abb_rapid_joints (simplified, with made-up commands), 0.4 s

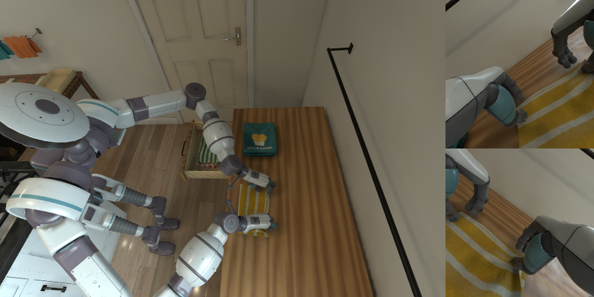R joints 82 41 -73 103 18 -59 65, 816 -103 809, 25 4 -97, 96 12 25, 22, tips 21 37 153, 30 79 154, 6 79 154. L joints 100 40 -96 102 20 -57 80, 818 82 811, 25 -3 -97, -96 12 -25, 28, tips 21 -33 153, 30 -81 154, 6 -81 154. Torso joints 434. Base. Camera 764 -411 1886, -14 57 -81, 99 8 -12
T_ROB_R: MoveAbsJ [82.1,41.4,-72.9,102.8,18.1,-58.9,64.5], v10, fine, tool0;
T_ROB_R: g_MoveTo 22.0;
T_ROB_R: Set_thumb [21.4,36.6,152.7];
T_ROB_R: Set_index [30.0,78.8,154.1];
T_ROB_R: Set_middle [5.8,79.1,154.3];
T_ROB_L: MoveAbsJ [99.8,40.2,-96.0,102.1,19.9,-56.5,80.4], v10, fine, tool0;
T_ROB_L: g_MoveTo 27.8;
T_ROB_L: Set_thumb [21.3,-33.0,153.0];
T_ROB_L: Set_index [29.8,-81.1,154.5];
T_ROB_L: Set_middle [5.6,-81.2,154.4];
Set_torso [433.9];
Set_base [0.0,0.0,0.0];

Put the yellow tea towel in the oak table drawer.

T_ROB_R: MoveAbsJ [82.3,41.0,-72.8,102.1,18.3,-58.6,64.3], v20, fine, tool0;
T_ROB_R: g_MoveTo 43.5;
T_ROB_R: Set_thumb [21.2,24.0,153.1];
T_ROB_R: Set_index [30.0,87.4,154.1];
T_ROB_R: Set_middle [5.8,87.7,154.3];
T_ROB_L: MoveAbsJ [99.8,39.9,-95.8,101.5,20.0,-56.2,80.2], v20, fine, tool0;
T_ROB_L: g_MoveTo 42.9;
T_ROB_L: Set_thumb [21.4,-25.3,153.0];
T_ROB_L: Set_index [29.8,-88.3,154.5];
T_ROB_L: Set_middle [5.7,-88.4,154.4];
